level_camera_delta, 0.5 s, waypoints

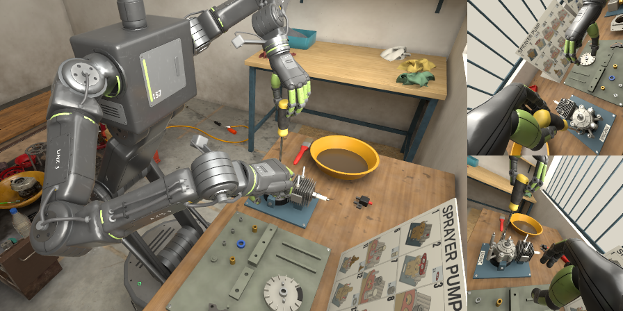R 69 463 483, 14 94 30, 83 -27 49, 46, tips 15 16 124, 23 77 125, 6 77 125, -10 40 66, -21 39 59. L 125 372 696, 1 100 2, -53 -1 85, 22, tips 16 -28 124, 19 -65 125, 2 -65 126, -12 -58 122, -28 -60 109. Base. Camera 1476, -1 60 80, 100 2 0

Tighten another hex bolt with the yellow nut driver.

R500500500t500500500i499500500m500500500r500500500l500500500 L500501500500594501485t502462482i501525490m502514495r500499500l500500500
